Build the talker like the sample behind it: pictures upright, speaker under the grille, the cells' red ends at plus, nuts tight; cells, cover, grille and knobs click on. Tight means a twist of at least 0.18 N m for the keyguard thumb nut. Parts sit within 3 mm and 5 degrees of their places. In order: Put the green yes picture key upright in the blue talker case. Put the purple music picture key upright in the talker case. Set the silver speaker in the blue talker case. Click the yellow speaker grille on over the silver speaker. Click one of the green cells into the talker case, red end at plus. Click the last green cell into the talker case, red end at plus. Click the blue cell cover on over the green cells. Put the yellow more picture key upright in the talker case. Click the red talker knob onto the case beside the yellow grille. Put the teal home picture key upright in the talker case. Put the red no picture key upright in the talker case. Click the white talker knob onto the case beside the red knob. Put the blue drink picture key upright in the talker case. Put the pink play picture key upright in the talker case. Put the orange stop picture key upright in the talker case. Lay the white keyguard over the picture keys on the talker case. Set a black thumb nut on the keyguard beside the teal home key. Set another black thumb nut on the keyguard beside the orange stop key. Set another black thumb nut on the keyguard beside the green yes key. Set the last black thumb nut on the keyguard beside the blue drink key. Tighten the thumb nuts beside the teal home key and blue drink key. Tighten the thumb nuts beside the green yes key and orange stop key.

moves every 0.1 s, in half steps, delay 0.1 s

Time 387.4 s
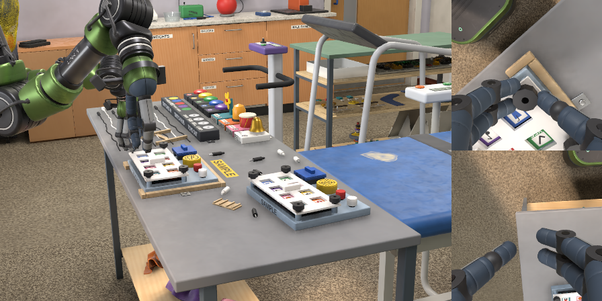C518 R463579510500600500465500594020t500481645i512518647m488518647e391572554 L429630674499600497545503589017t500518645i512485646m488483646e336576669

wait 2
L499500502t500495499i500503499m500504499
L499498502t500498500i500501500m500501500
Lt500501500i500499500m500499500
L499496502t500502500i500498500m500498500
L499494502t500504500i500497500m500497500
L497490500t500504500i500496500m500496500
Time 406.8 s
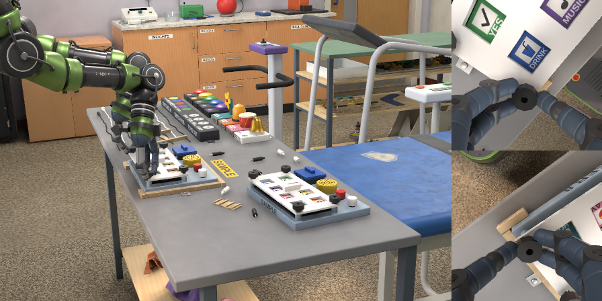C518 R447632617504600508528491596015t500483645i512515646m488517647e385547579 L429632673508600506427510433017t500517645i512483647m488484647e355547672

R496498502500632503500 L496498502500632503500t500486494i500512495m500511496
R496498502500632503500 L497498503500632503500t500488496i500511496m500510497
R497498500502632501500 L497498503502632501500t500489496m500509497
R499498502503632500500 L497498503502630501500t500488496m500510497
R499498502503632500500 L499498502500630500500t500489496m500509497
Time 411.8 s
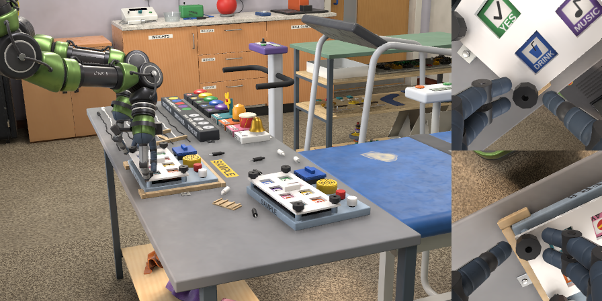C518 R448631617499600509492491599030t500476646i512523647m488523647e383548577 L429631673504600509456510411031t500525646i512477647m488477647e352548672

R500498500500364500500 L501498498500366500500
R500500500498366499500 L501498498500366500500
R500500500500366497500 L503500500498366499500
R502502501501366498500 L502502501500366497500
R500502503501372498500 L500502503500370497500
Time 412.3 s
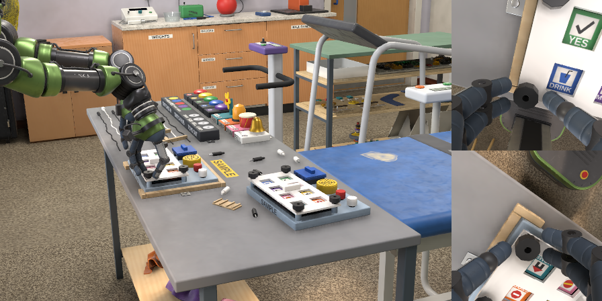C518 R448631618491600503410491543030t500476646i512523647m488523647e373550570 L429631673494600508554510417031t500525646i512477647m488477647e341550670

R500502503501380498500 L500502503501378498500
R499502502503400497500 L500500500500400497500
R502500501503438497500 L501500498500438497500
R500500500501472498500 L501500498500472497500
hold
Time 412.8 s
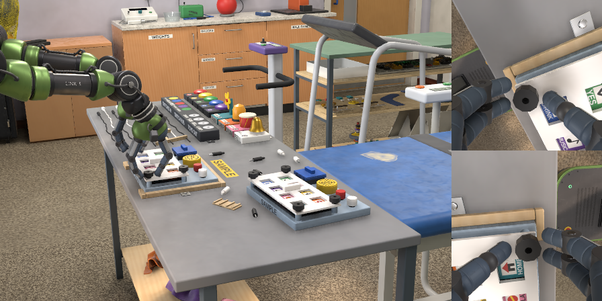C518 R448632618491600497406491466030t500476646i512523647m488523647e369550566 L429632674491600502598509481031t500525646i512477647m488477647e334550669

R498498499
hold
Rt500505500i500495500m500495500 Lt500494500i500505500m500506500
R497500497500502500500 L497498497500502500500
R497500497500506500500t500505500i500495500m500495500 L497498497500506500500t500494500i500505500m500506500
R498500499500508500500t500505500i500495500m500494500 L498498499500508500500t500494500i500505500m500507499
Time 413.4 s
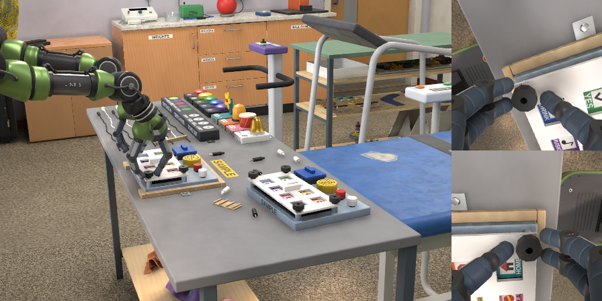C518 R448632618492600497409491460024t500479646i512520647m488520647e369550566 L430632674492600501599508487024t500521646i512480647m488480647e334550669

R498498499500512500500t500505500i500495500m500495500 L497498500500512500500t500494500i500505500m500507499
R500498497500522500500t500500499i500495500m500494500 L498498499500522500500t500499500i500505500m500502500
R500498497500540500500t500503499i500498499m500497499 L498500499500540500500t500496498i500502499m500503499
R500500497498564499500t500510496i500494498m500493497 L497500497502564501500t500489495i500506497m500508497
R500500497498586499500t500517494i500490496m500488495 L497500497502586501500t500485494i500509496m500511496
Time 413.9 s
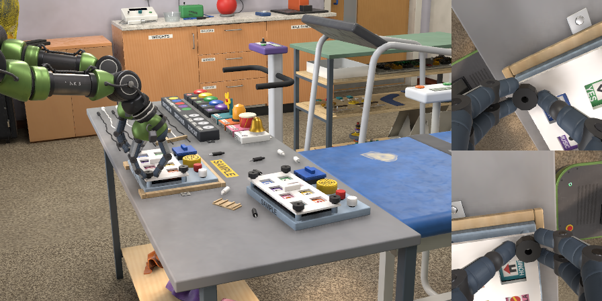C518 R448632618491600498405491470018t500481646i512516647m488516648e369550566 L430631673492600502597508477017t500518646i512484647m488484647e334550669

R498500496500608500500t500518492i500488495m500486494 L497500497500608500500m500511496
R497498495500622500500m500486494 L494498498500622500500t500484493i500510496m500512495
R497498495500630500500m500485494 L494498498497630500500t500483493i500511496m500513495
R495498496498632499500t500516493 L494498498499632502500
R495498496498632499500 L493498499499632502500t500483493m500513495
